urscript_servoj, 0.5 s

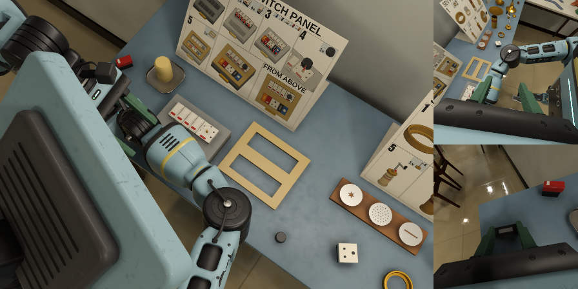R joints 99 -8 -100 70 -101 28 -4, 462 269 38, 8 75 -66, 99 -12 0, 44. L joints 143 41 -80 119 -57 59 -3, 377 14 417, 6 -69 -72, -100 -8 0, 57. Torso joints 406. Base. Camera 247 -248 1082, 27 20 -94, 58 -82 -1
servoj([1.7198, -0.1383, -1.7481, 1.2248, -1.7674, 0.4926, -0.0734]) # right
rq_move(153) # right
servoj([2.5021, 0.7160, -1.4011, 2.0696, -0.9923, 1.0333, -0.0468]) # left
rq_move(124) # left
set_torso([0.406])
set_base([0.000, 0.000, 0.0000])

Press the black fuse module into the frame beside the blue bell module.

servoj([1.7701, -0.1238, -1.7221, 1.2797, -1.7754, 0.5317, -0.0195]) # right
rq_move(176) # right
